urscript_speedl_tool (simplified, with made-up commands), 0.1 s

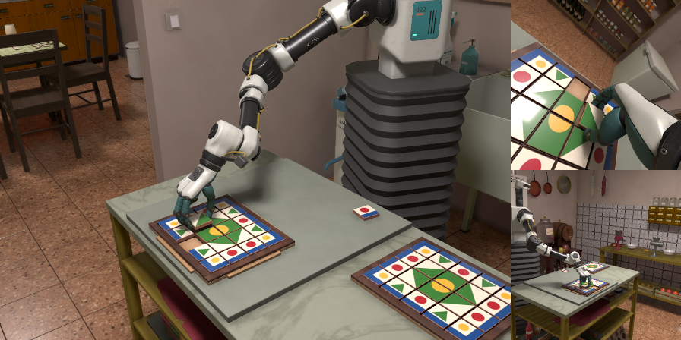R -171 695 1126, 0 100 0, -81 0 -59, 46, tips 14 15 124, 24 75 126, 6 76 125, -10 43 56, -22 42 51. Base. Camera 751, -1 45 90, 100 3 0

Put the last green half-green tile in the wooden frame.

speedl(in_tool([-0.002, 0.002, 0.011, 0.01, 0.00, 0.09]), a=5)
rq_move(172)
set_thumb([0.000, 0.000, 0.000])
set_index([0.000, 0.000, 0.000])
set_middle([0.000, 0.000, 0.000])
set_ring([0.000, 0.000, 0.000])
set_little([0.000, 0.000, 0.000])
set_base([0.000, 0.000, 0.00])
